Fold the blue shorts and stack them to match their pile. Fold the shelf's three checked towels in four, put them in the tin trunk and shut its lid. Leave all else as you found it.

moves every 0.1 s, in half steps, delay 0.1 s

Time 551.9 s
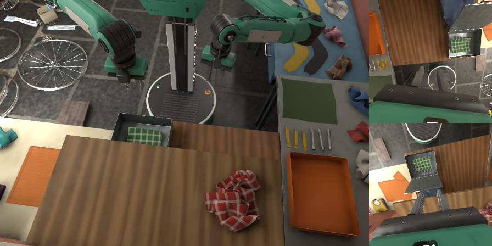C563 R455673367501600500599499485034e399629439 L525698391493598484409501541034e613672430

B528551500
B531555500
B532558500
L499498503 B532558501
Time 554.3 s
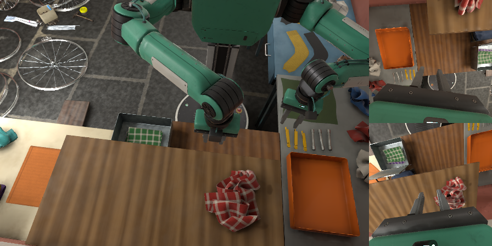C563 R514674321500600500598500482034e457629394 L584698346493598484409500540034e671672386

R495510486500556500500
R495512486500562500500
R494510487499562498505
R495510486499562498500
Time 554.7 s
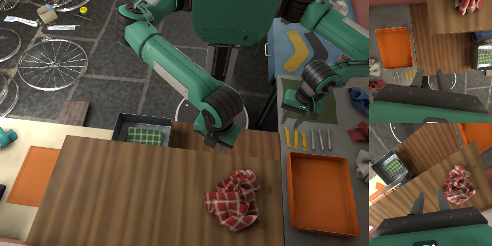C563 R514676318500600501584500446034e460629393 L584698346493598484408500540034e671672386

R494512485500562500500
R495512486500562500500e524504493
R495510486500562500500
R495508486498562501500
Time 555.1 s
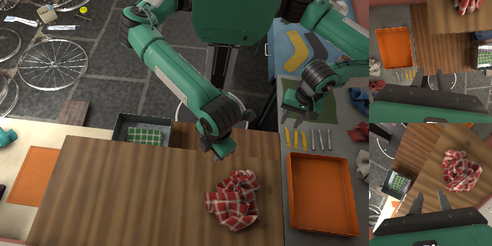C563 R513679314500600501551500414039e463630392 L584698346493598484408500540034e671672386

R495510486497562499504
R494512485499562498500
R494512485500562500500
R497514485500562500500
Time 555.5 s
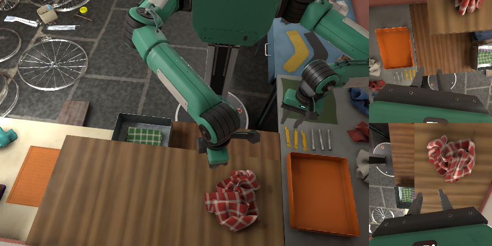C563 R513681310500600500507500400043e466631391 L584698346493598484408500540034e671672386

R499514484500562500500
R497516485500562500500
R497516485499562498503
R497516485499562498500
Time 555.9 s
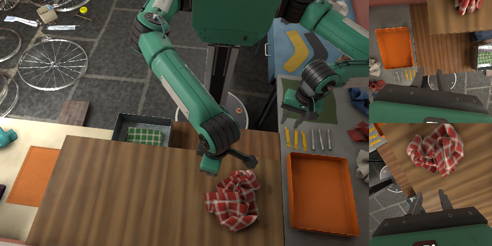C563 R513685306500600500461500408043e471634390 L584698346493598484408500540034e671672386

R497516485500562500503
R499516484500562500500e539518493
R499516484500562500500 L499498503
R499514484498562501500
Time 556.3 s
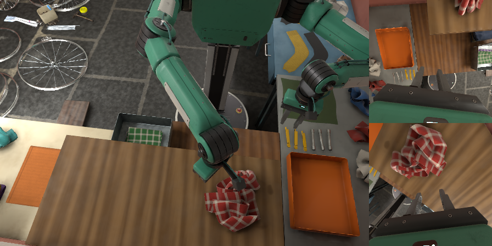C563 R513689302500600500424501435047e476636388 L584698346493598484408500540034e671672386

R498516487500560500500
R497514488499556498500
R496512491499548498503
R495508493498536501500
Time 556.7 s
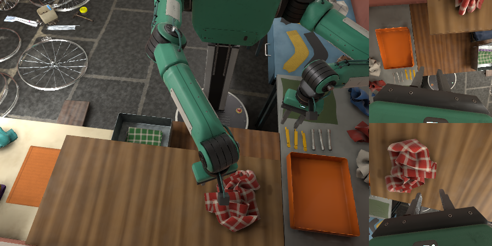C563 R513693297500600500403501475047e482641386 L584698346493598484408500540034e671672386

R499506498500526500500
R499502503
R496498505500504500500
hold
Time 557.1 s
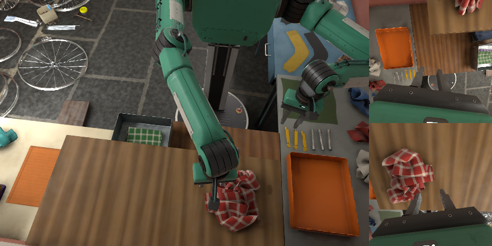C563 R513694295501600500400501495050e486644385 L584698346493598484408500540034e671672386

hold
hold
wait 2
R498498508
hold
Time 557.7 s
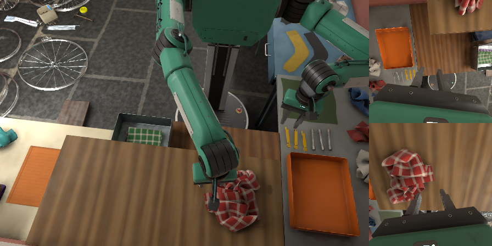C563 R513694295500600500400500495050e486644385 L584698346493598484408500540034e671672386

R497500509
hold
hold
R497498507
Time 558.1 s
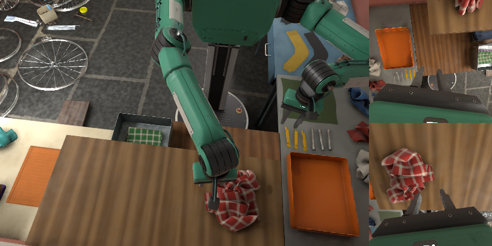C563 R513694296500600500400500495050e485643385 L584698346493598484408500540034e671672386

R497498507499500498500
R496498505497504495500
R493500505495508489497
R489502505495512482500
R485502503493514476496
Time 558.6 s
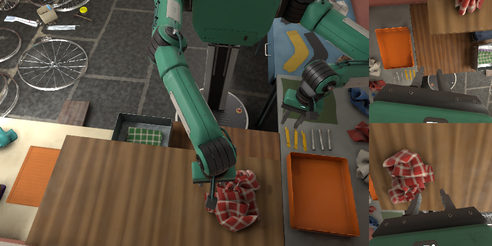C563 R513694296504600498400504498049e480642386 L584698346493598484408500540034e671672386

R487500502492516474500
R488498501492516474500
R488498501492516474500
R488500501491516472497
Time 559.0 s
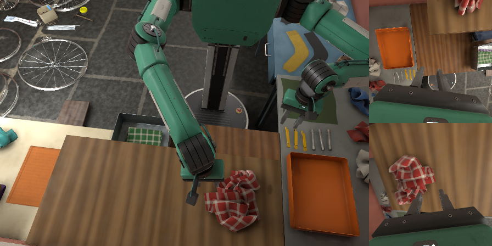C563 R510695295521597491403522508045e466640388 L584698346493598484408500540034e671672386

R487500502491516472500
R487498502492518474500
R488498501492518474500
R490500500492516474496
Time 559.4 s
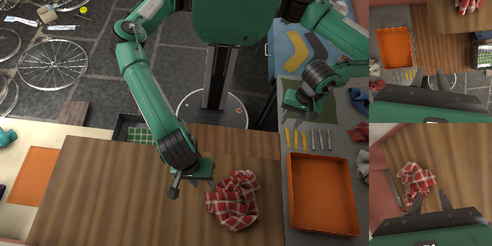C563 R508695295538591481410541518042e451641392 L584698346493598484408500540034e671672386

R493504500492516474500
R496508501492516474500
R497508499492516474500e463522513
R497508499492516474496
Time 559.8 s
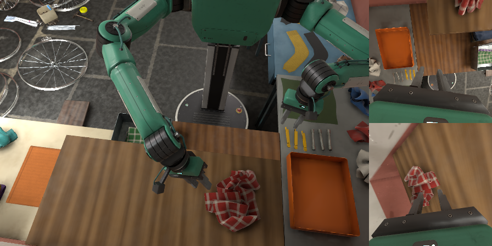C563 R507696294551581470423558525038e440645396 L584698346493598484408500540034e671672386

R498508501492516474500
R497508499491516472500
R497508499491516472500
R496508501492516474497
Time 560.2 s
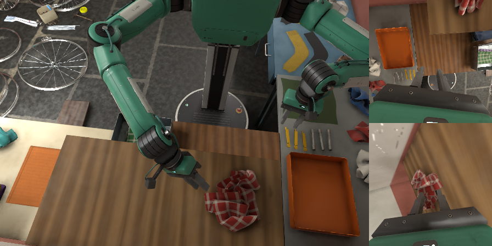C563 R507698293561568459439573530034e431650399 L584698346493598484408500540034e671672386

R497506499493514478500
R497506499494514480500
R498502501496510483500
R499500503498506489500
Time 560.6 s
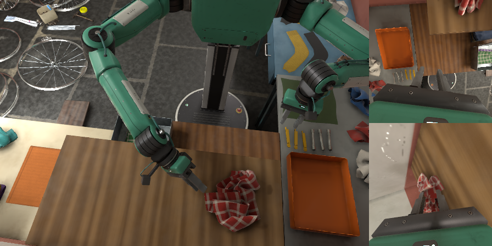C563 R506700293566554448456584531031e425656402 L584698346493598484408500540034e671672386

R499500503497504495500
hold
R499498503500500500500
hold
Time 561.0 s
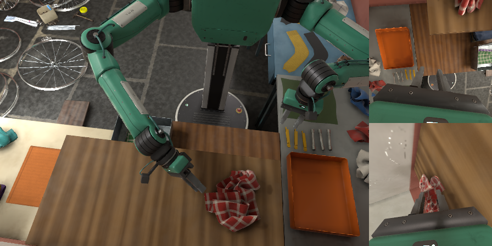C563 R506701293567550445461587531031e424658403 L584698346493598484408500540034e671672386

hold
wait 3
R503498501
hold
hold
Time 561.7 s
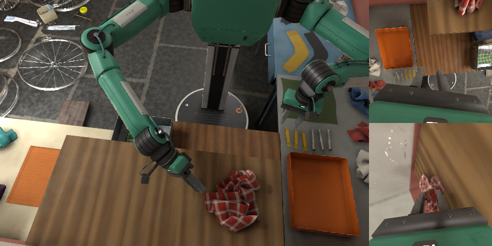C563 R506701292567550445461587531031e424658403 L584698346493598484408500540034e671672386

hold
R499500496501496502500
R500502486502494503497
R502506474503490505500
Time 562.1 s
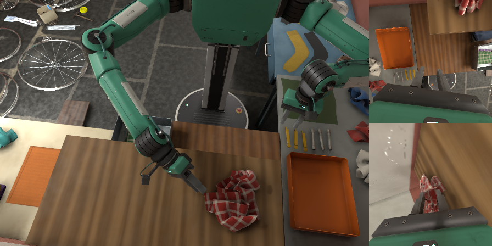C563 R506701292568550446461586531031e425659402 L584698346493598484408500540034e671672386

R502510467506488508500
R504512466506488508500
R505508468504488509500
R512510472503490505500
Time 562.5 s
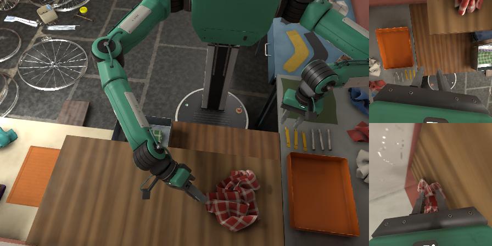C563 R506703284569556454454583531028e434663396 L584698346493598484408500540034e671672386

R520512477502496503500
R528516481
R529514483
R532510483
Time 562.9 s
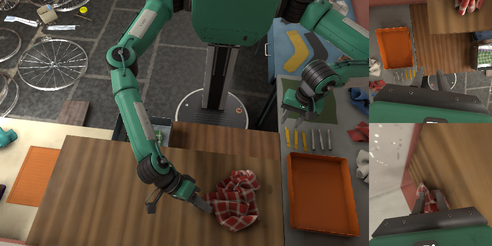C563 R511706278569559458450581531028e445666390 L584698346493598484408500540034e671672386

R532506483
R531502486
R528500488
R520498494
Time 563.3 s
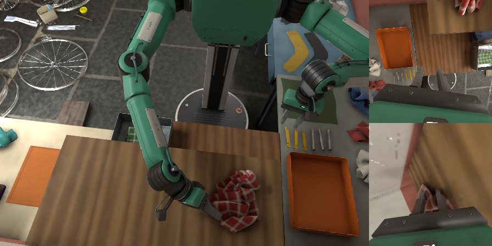C563 R518708274569559458450581530028e455668387 L584698346493598484408500540034e671672386

R513498498
R506496501
hold
hold
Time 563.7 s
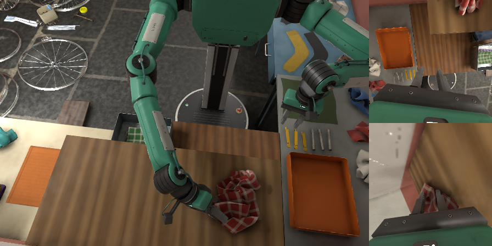C563 R521708272569559458450581531028e460669385 L584698346493598484408500540034e671672386

hold
hold
hold
R496496505
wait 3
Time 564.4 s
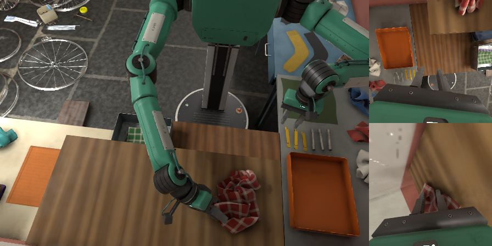C563 R521708272569559458450581530028e459669385 L584698346493598484408500540034e671672386

R497498507500498500485
hold
hold
hold
R499498506499500498487
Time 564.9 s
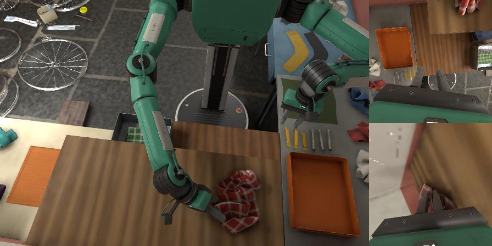C563 R521708272569559459449581530013e460669385 L584698346493598484408500540034e671672386

hold
R498498504
hold
hold
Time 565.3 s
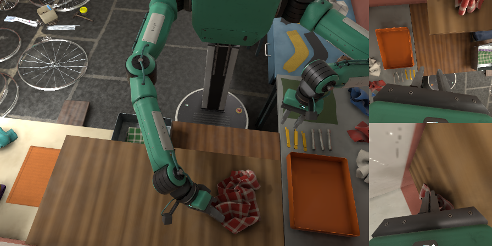C563 R521708272570558458450581530002e459669385 L584698346493598484408500540034e671672386

hold
hold
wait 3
R497482507501502502500 L498498504504494502500
R497466509502502503500 L498496504507486507500
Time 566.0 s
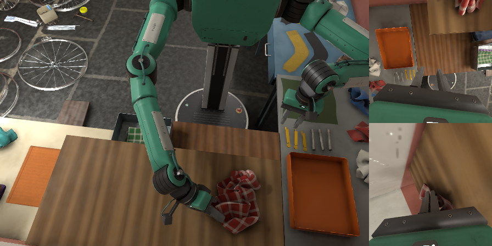C563 R521708272570558459450581530002e460669385 L584698346493598484408500540034e671672386

R498450511503500508500 L496494505511478509500
R498440516503500508500 L496494505513474513500
R499432520506500508500 L496494505515472514500
R496434522506504508500 L496494505516470513500
